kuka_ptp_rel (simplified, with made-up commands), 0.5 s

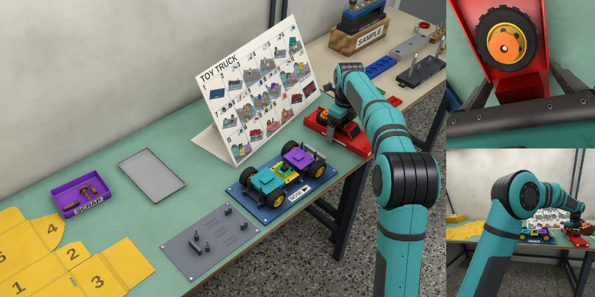R joints 29 25 81 -1 74 134, 787 -404 18, -3 -1 -100, 30 -95 0, 106. Camera -89 504 1098, 64 -33 -70, -47 -88 -1

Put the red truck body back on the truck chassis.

PTP_REL {A1 0.02, A2 0.00, A3 -0.45, A4 0.08, A5 0.65, A6 -0.30}
GRIP(69.8)
